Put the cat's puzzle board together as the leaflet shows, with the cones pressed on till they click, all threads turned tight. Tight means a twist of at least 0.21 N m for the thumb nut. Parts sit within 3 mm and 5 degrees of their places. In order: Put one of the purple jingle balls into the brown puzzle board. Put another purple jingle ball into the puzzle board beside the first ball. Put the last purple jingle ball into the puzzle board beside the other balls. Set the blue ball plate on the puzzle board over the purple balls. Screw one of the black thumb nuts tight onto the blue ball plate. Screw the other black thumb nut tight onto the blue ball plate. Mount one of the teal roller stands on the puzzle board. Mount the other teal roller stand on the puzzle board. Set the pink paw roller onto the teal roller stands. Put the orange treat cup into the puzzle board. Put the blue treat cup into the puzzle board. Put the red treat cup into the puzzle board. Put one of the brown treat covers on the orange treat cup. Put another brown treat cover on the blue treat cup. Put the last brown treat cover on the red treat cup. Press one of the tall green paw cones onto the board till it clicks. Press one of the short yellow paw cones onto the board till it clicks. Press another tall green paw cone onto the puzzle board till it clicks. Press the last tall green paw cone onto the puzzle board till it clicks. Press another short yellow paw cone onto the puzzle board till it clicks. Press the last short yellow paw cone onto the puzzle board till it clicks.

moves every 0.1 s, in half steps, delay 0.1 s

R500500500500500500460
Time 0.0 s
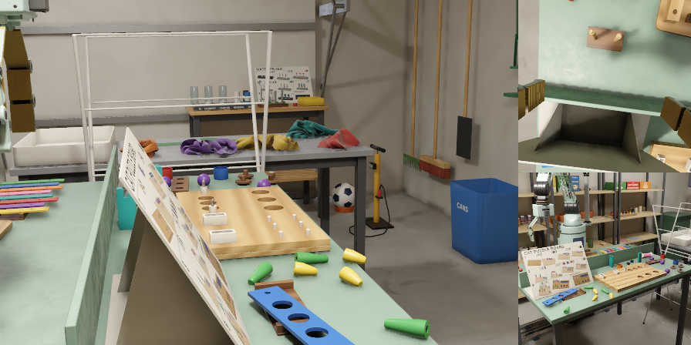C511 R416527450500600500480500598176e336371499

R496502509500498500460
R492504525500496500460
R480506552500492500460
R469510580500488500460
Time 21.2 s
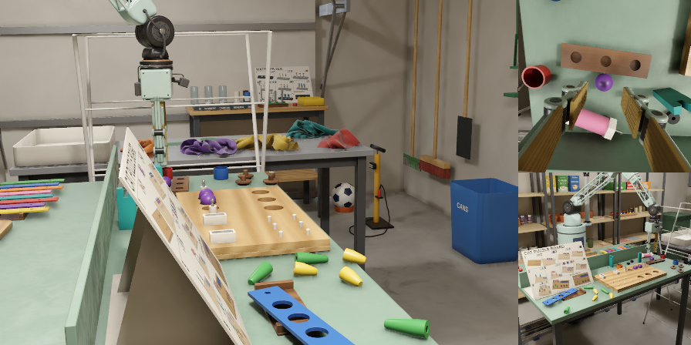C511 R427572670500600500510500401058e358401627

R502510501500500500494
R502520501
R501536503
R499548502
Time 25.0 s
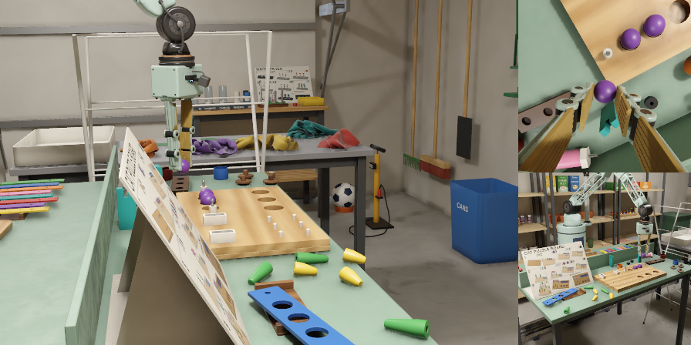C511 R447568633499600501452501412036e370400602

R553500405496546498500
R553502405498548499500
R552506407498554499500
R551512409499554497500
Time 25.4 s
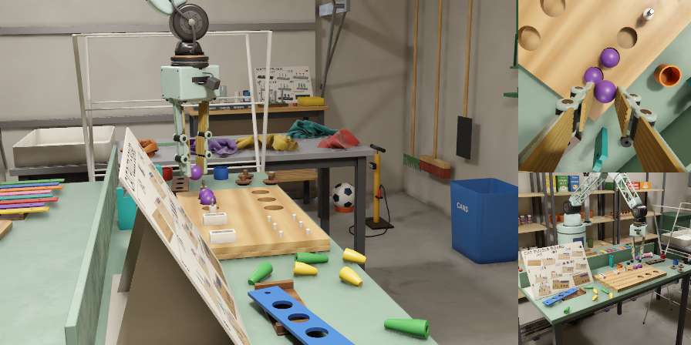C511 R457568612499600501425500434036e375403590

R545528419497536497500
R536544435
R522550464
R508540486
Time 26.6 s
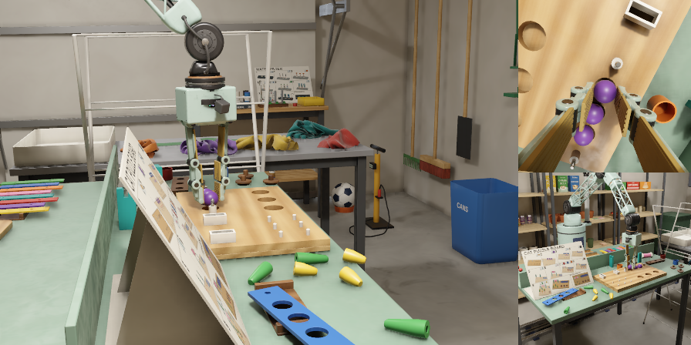C511 R467580593500600500411500455036e384413579

R499518502
R500510500
hold
hold
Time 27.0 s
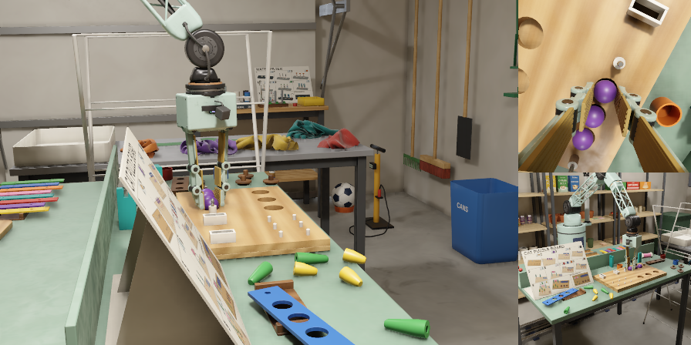C511 R467583594500600500411500455036e385415579

R500500500500500500511
hold
hold
hold
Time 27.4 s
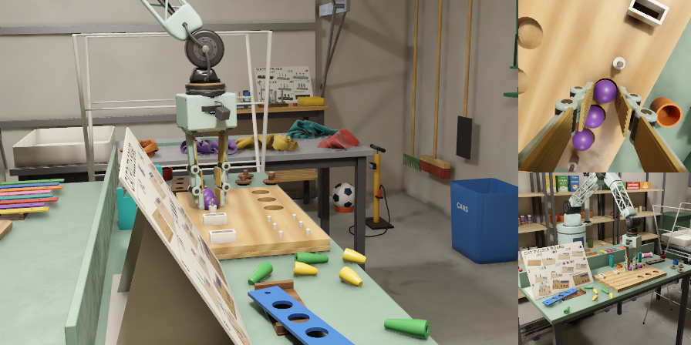C511 R467583594500600500411500455043e385415579

hold
hold
R500484500
R502468496500502500525
R506458476500516500500
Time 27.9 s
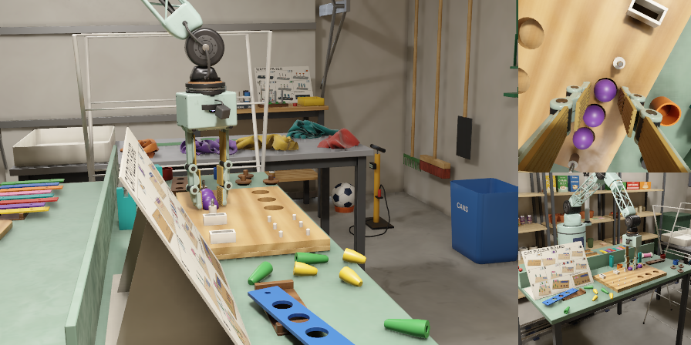C511 R467581594500600500411500455047e385414579

R516462452500534500500
R524476423502554501500
R530488402501566503500
R534496393499574502500
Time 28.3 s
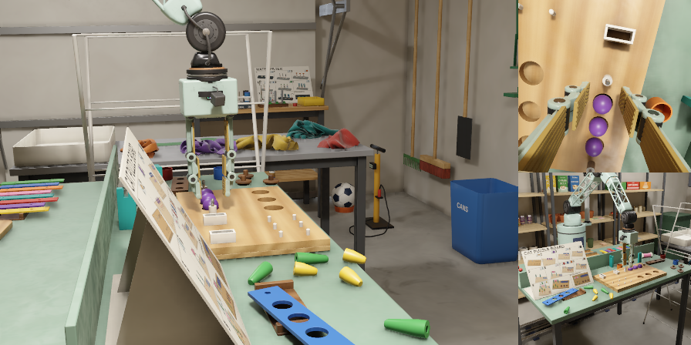C511 R470574582500600500401500483058e383410573

R534496393500576500500
R531494394498574499500
R532496392498574499500
R533496395498574499500
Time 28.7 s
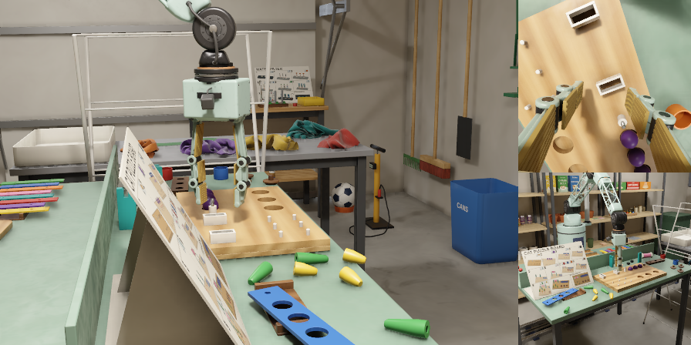C511 R477573559499600501407499537072e386413559

R533494395498574499500
R533496395498574499500
R533496395496574498500
R532494392496574498500
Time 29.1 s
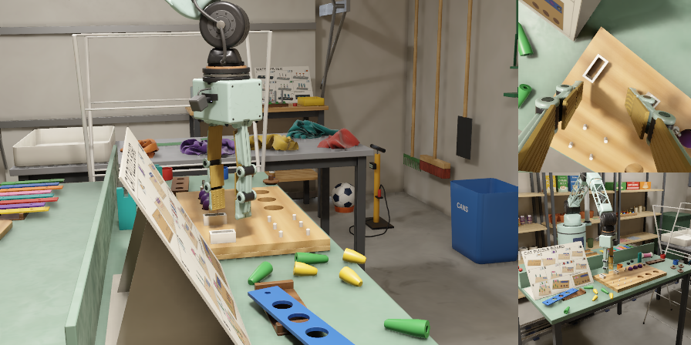C511 R483572536499600501441498581072e388417545

R533494395498574499500
R533498395498574499500
R534496393496574498500
R531496394496574498500
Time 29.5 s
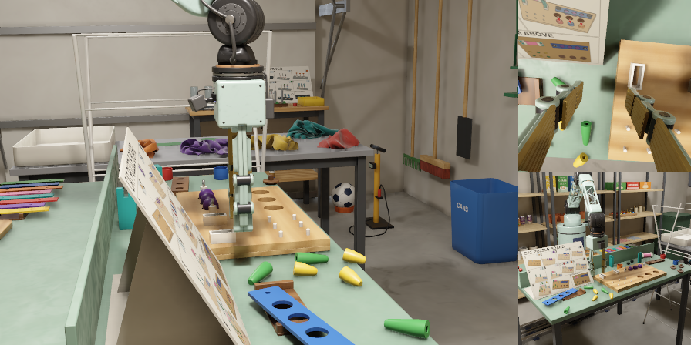C511 R489571514499600501493499600072e390424531

R534496393498574499500
R534496393498574499500
R534496393496574498500
R533498395496574498500
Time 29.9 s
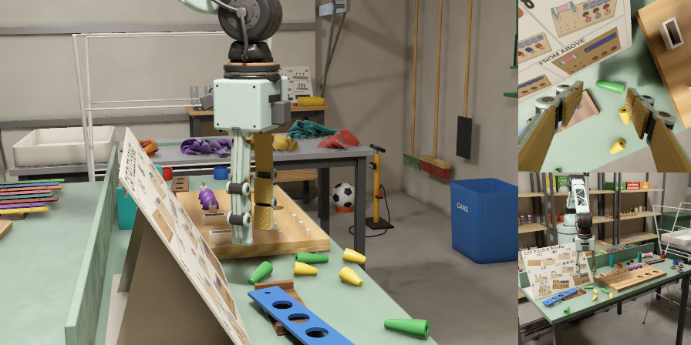C511 R496570491499600501546499589072e392435518

R533498395497574497500
R533502401497570497500
R527506414497564497500
R520522448498538499500
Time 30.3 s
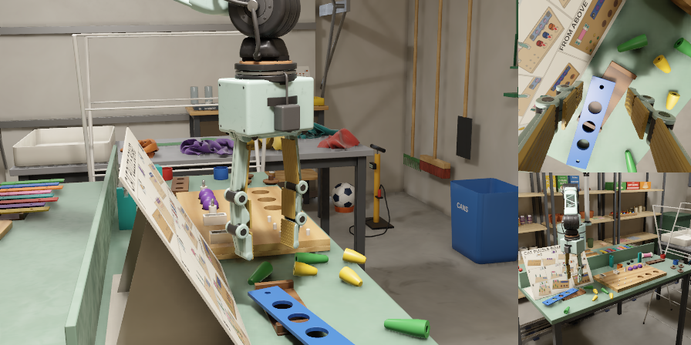C511 R501569469499600501585500553072e394450506

R509532478498514499500
R505524498
R502508501
hold
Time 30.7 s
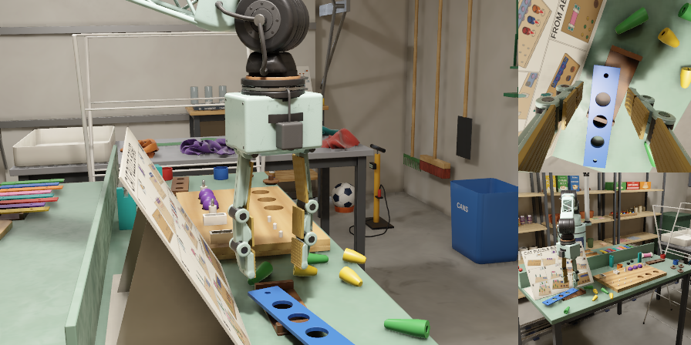C511 R503574464499600501591501542072e396461502

hold
hold
hold
R500510500500500500494
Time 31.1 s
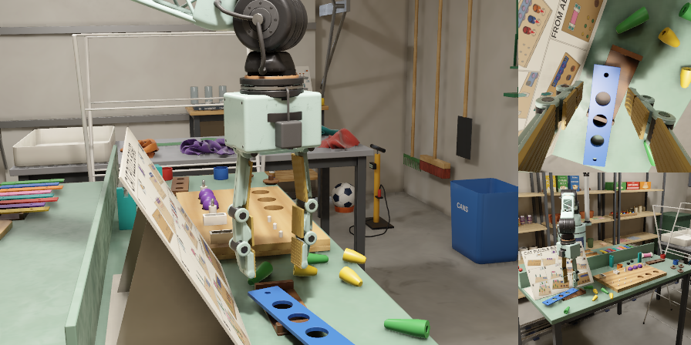C511 R503574464499600500591500542072e396460502

R500520500
R500536500499498497500
R502544501
R500548500
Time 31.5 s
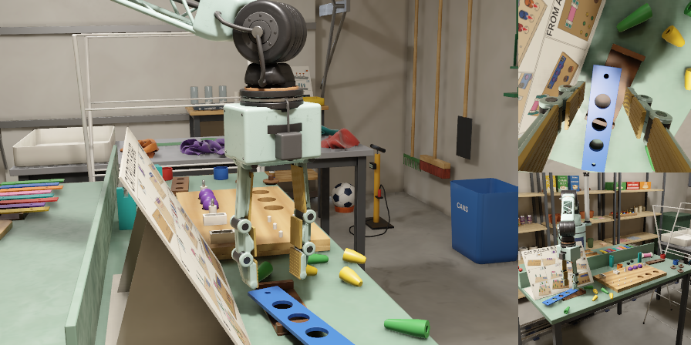C511 R503579464500600500590500543066e396461502

R502548501
R500536500
R502522501
R500512500
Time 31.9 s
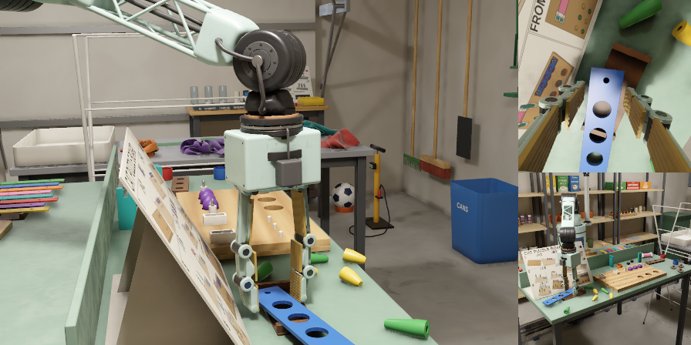C511 R503588464500600500590500543066e397467502

hold
hold
R500498500500500500460
R500500500500500500460
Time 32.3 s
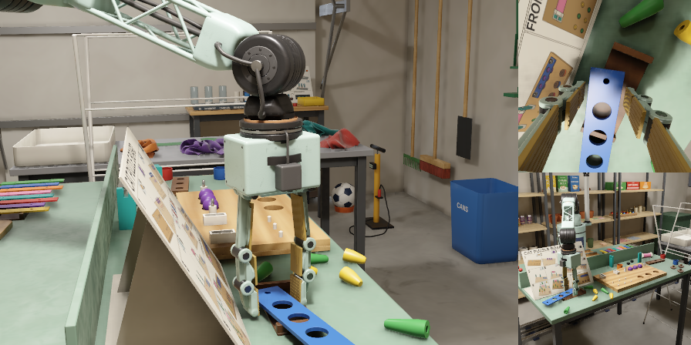C511 R503588464501600500590500543066e397467502

R500500500500500500460
R500500500500500500460
R500500500500500500460
R500500500500500500490
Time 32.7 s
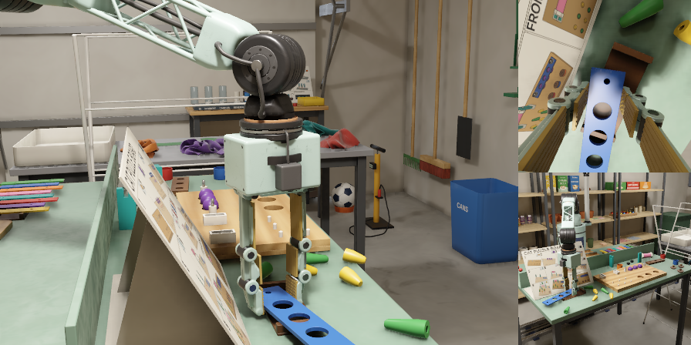C511 R503588464500600500590500543051e397467502

R500500500500500500490
R500500500500500500490
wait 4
R500484500
R498466506500496500500
R489450532500476500500
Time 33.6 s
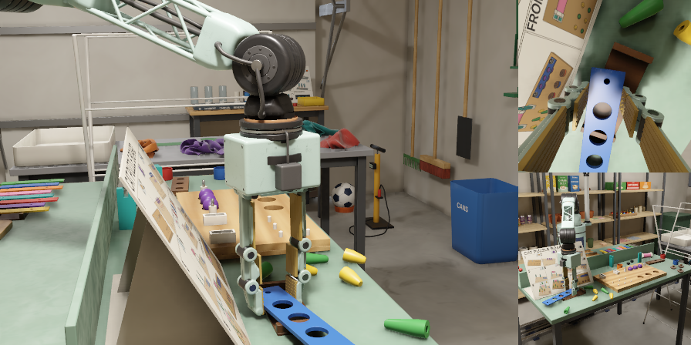C511 R503588464500600500590500543051e397466502

R479448565500452500500
R473448591497438501500
R470454598497434503500
R466466601498434504500
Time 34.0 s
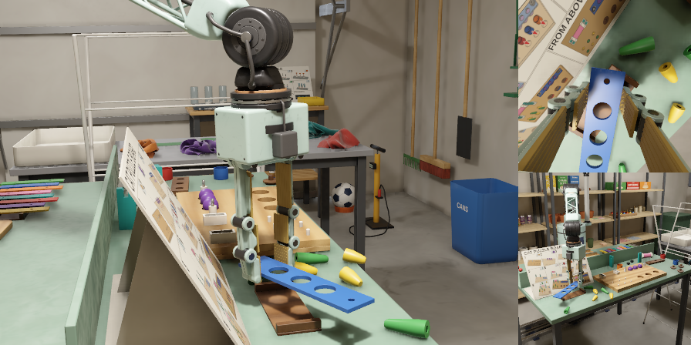C511 R500578476502600500573499568051e394447508

R467478599500432504500
R469486600502430505500
R468492602502426505500
R467496605501426503500
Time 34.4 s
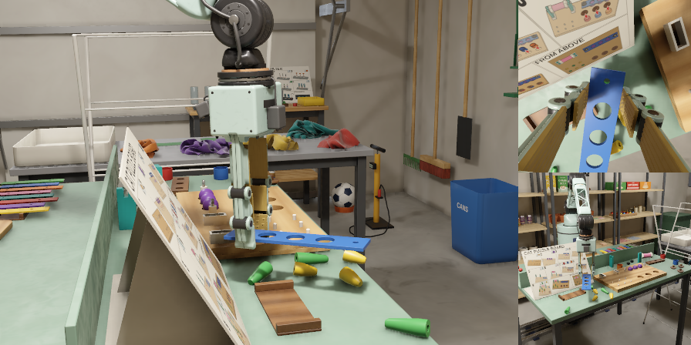C511 R494572497502600499531501595051e392431521

R465496609501426503500
R467498610501426503500
R467500610501428503500
R467500610501428503500
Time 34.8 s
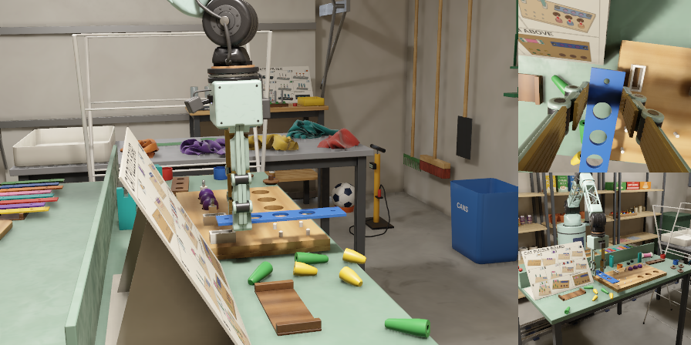C511 R487572520501600499476501597051e389421535

R465500609501428503500
R465500609501428503500
R466498607501426503500
R468500602501424503500
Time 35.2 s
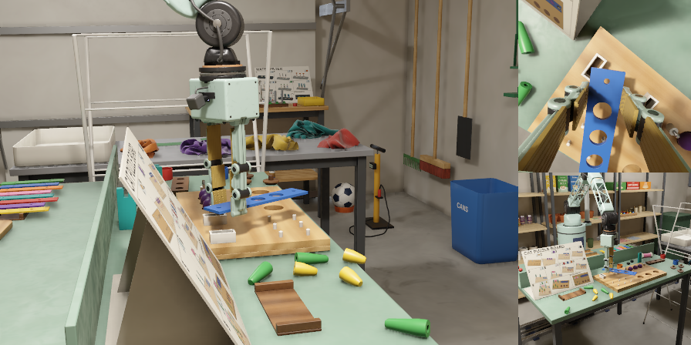C511 R481572543501600499429502571051e387414549

R470500598503426503500
R468500602504432502500
R469500606502440501500
R466502607502438501500
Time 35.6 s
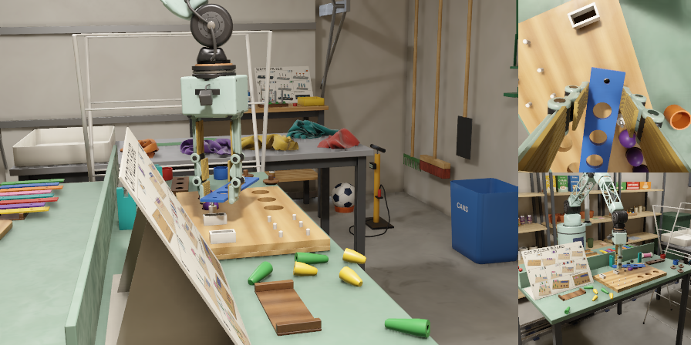C511 R475572565501600499403501524051e385410562

R470504598501438503500
R479514567502456501500
R491522533504480502500
R498516510504494502500
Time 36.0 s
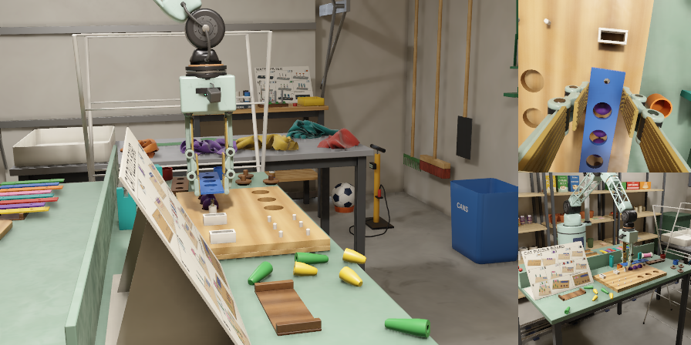C511 R469574585501600498401500483051e383409574

hold
hold
hold
R501506498503500499500
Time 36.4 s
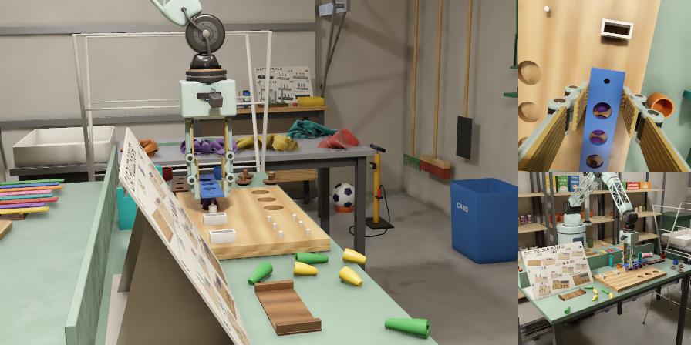C511 R469575586500600499402500480051e383410575

R501512498
R501518498
R500520500
R500520500
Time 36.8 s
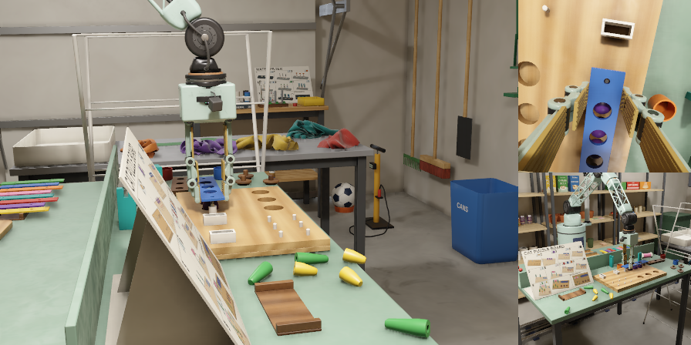C511 R469578586501600500402501480051e384411574

R500516500
R500508500
R500502500
hold
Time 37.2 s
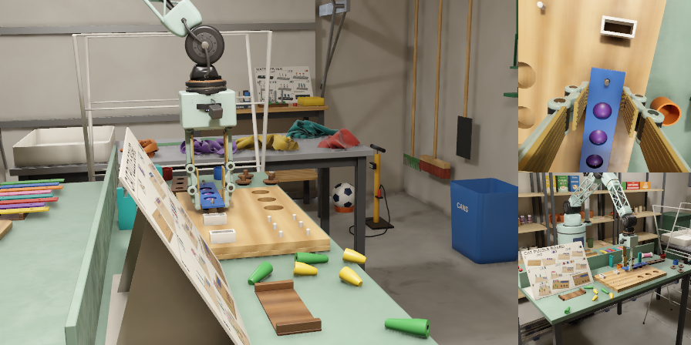C511 R469581586501600500402501480051e385413574

hold
hold
hold
R500500500500500500510
hold
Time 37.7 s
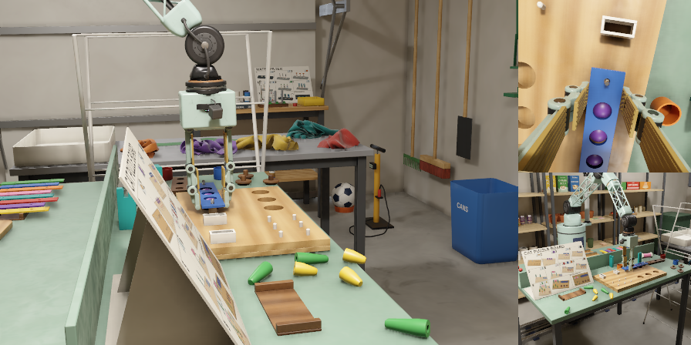C511 R469581586501600500402501480051e385413574

hold
hold
hold
hold
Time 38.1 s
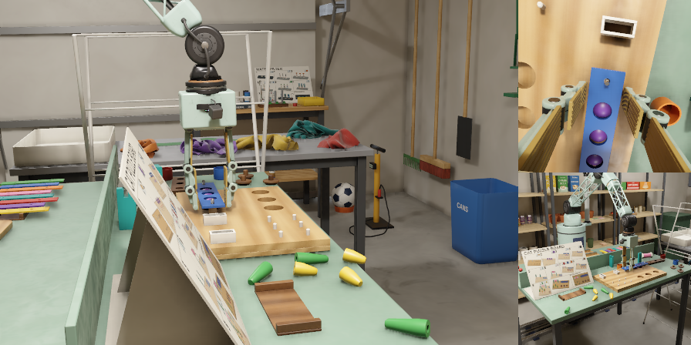C511 R469581586501600501402501480061e385413574

R500486500
R495472502500498500489
R474458515500488500500
R448460530499478502500
R425470544499468502500
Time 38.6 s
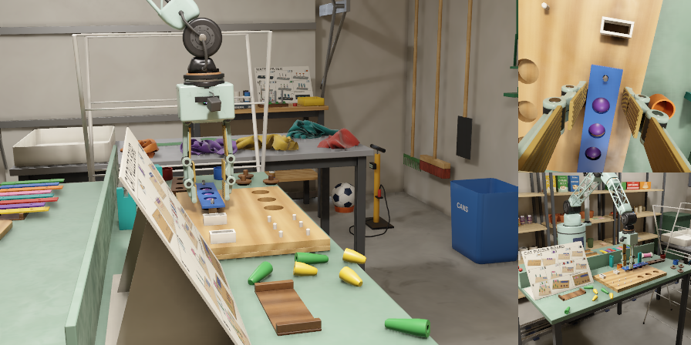C511 R467576587501600501403501477054e383409574

R414482551499460502500
R410492554499458502500
R408498555498456504500
R410498555500456504500
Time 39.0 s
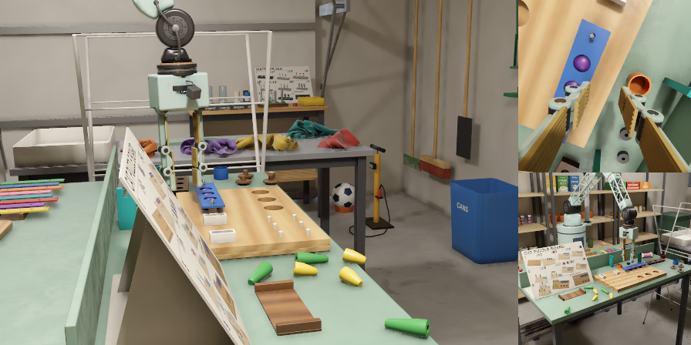C511 R450572598502600500413502452050e373397582

R410498555500456504500
R413500552500460504500
R422506546500468504500
R452520527500482504500
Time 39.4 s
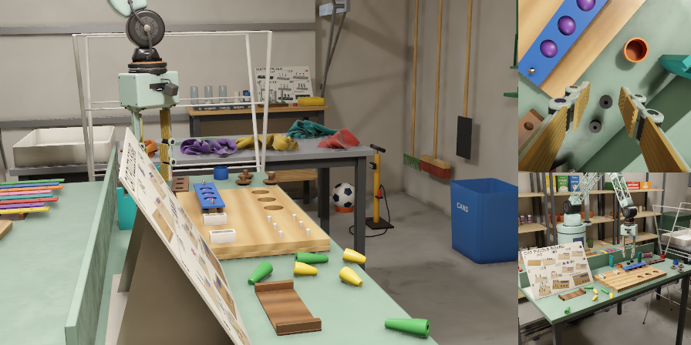C511 R432571610502600500432501427050e365390590

R480528511
R497522501
hold
R500498500
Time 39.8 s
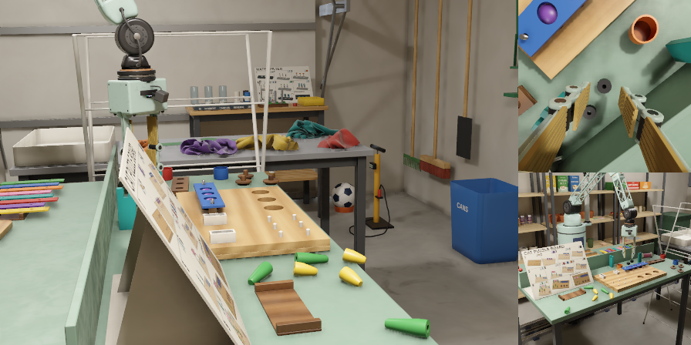C511 R425576613500600500438500421050e365391594

hold
hold
hold
R503508499500498500494
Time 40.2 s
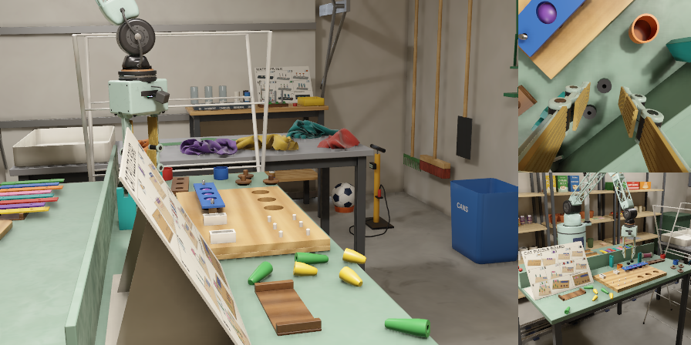C511 R425576614500600500438500422050e365391594

R503518499
R502532501
R500542500
R500546500
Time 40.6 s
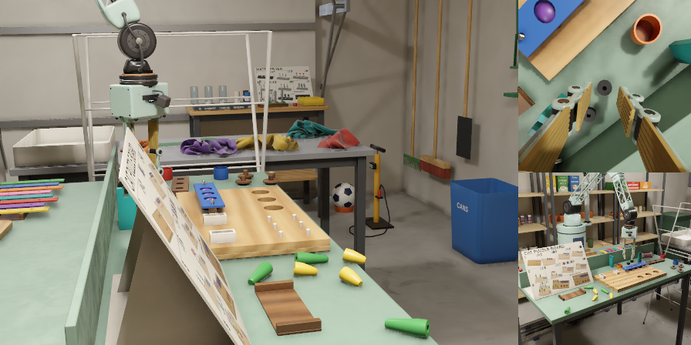C511 R426579613499600500439500421044e367394594

R502544501
R500532500
R500524500
hold
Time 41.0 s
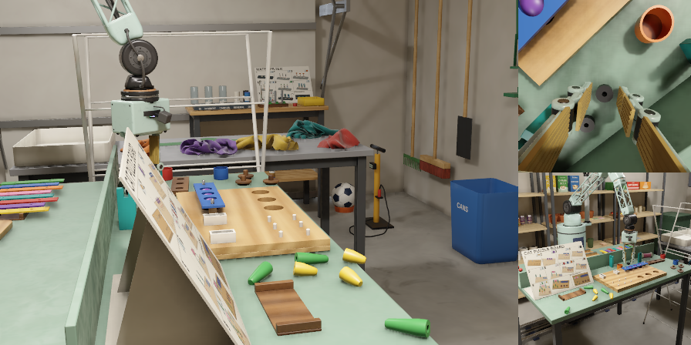C511 R426588614499600500439499421044e372400596

hold
R500500500
R500500500501500498460
R500502500501500498460
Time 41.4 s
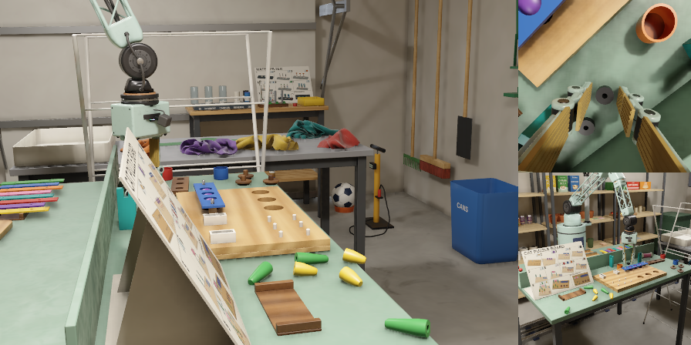C511 R426589613499600500439500421044e372401596

R498500499500500500460
R500500500500500500464
hold
hold
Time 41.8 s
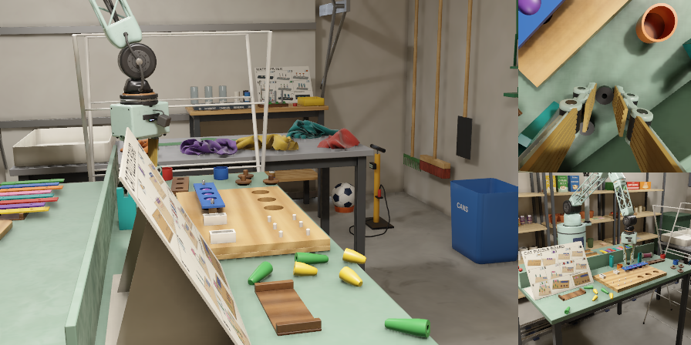C511 R426589614500600500439500421029e372401596

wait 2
R500486500
R504470502500498500500
R520450508500486500500
R542442520499472502500
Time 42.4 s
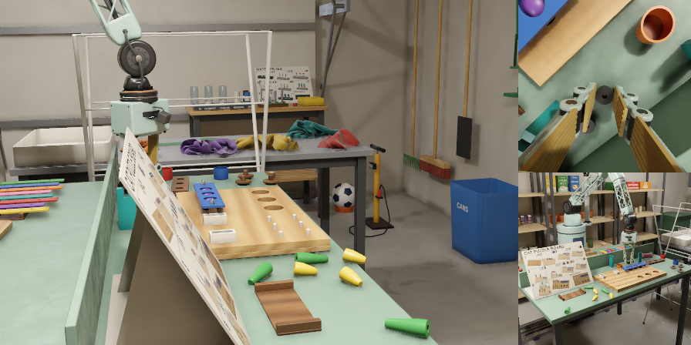C511 R426587614501600500439501421029e371399596

R565448531498460504500
R583460541499452502500
R592472545501446498500
R594478546502446496500
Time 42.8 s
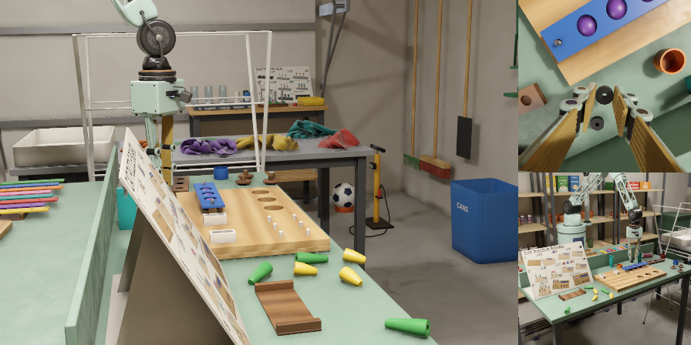C511 R438576619499600500462499407029e370398596

R590478544502452496500
R581480538502460496500
R554496527502472496500
R529512514502486496500
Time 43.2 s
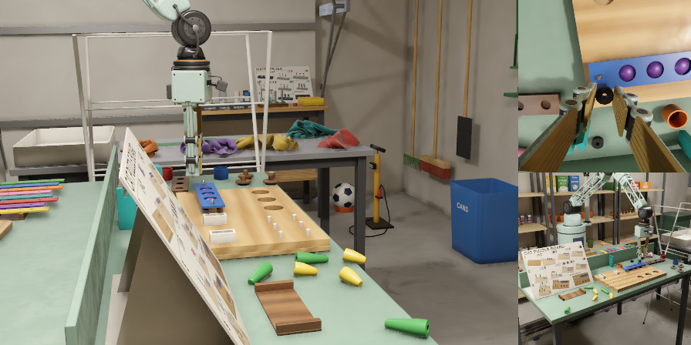C511 R457571627498600499497499400029e375407599

R510516506
R502506501502498496500
hold
hold
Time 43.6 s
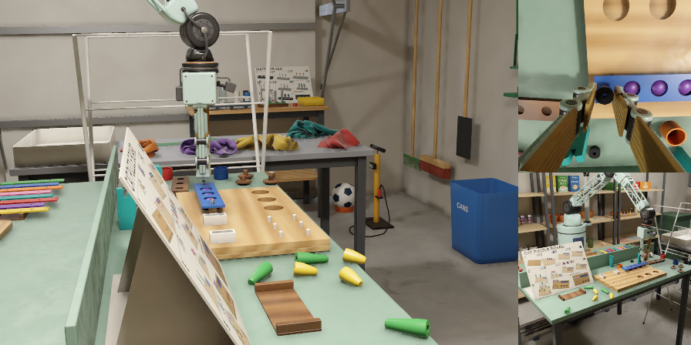C511 R461572629500600500503500400029e377410600

R499504502
R499506502499502502500
R501510503
R502514501
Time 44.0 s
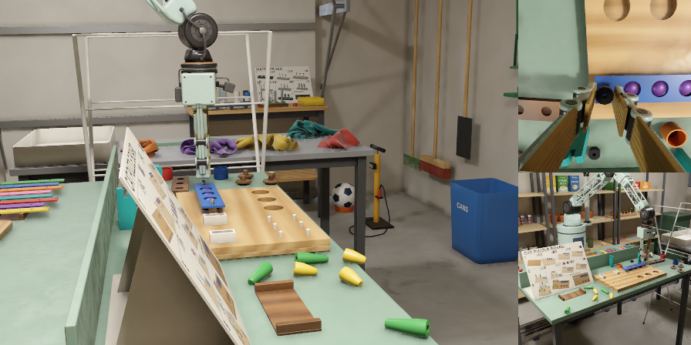C511 R460573629500600500503500400029e377410600

R500514500
R500512500503500499500
hold
hold
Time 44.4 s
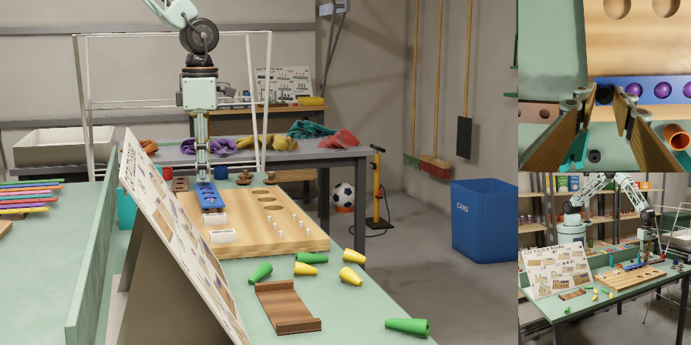C511 R461576629500600500503500400029e378412601

hold
hold
R500502500500534500500
R500502500500570500500
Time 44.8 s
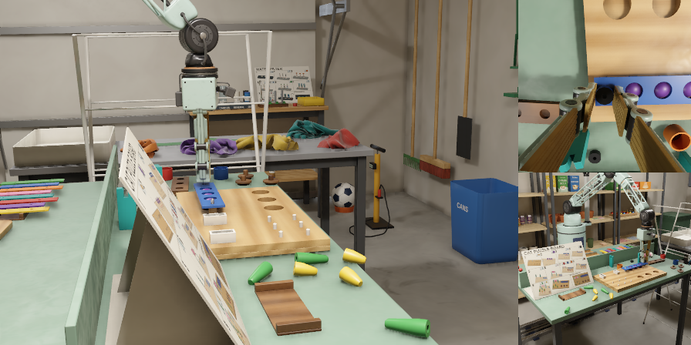C511 R461576629500600500503500400029e378412600

R500502500500586500500
R500502500500584500500
R499502502500582500500
R501502503499584502500
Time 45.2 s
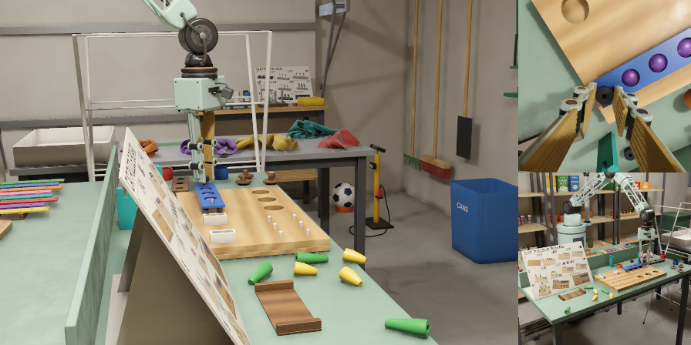C511 R461576629500600500449500414029e378411600

R501502503499584502500
R501502503500584500500
R501500503501584498500
R501500503500584500500
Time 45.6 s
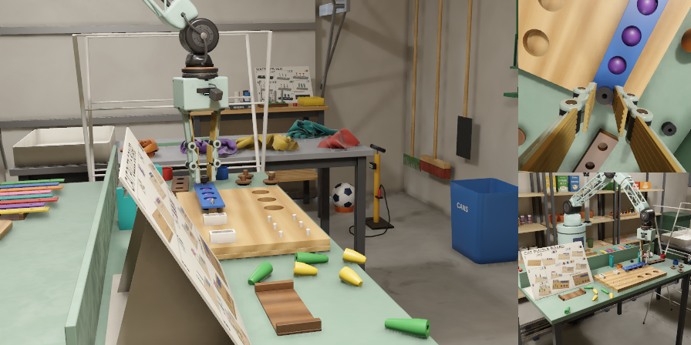C511 R460576629500600500408500460029e378412601

R501500503502582501500
R501500503500582500500
R501500503500584500500
R501500503500584500500
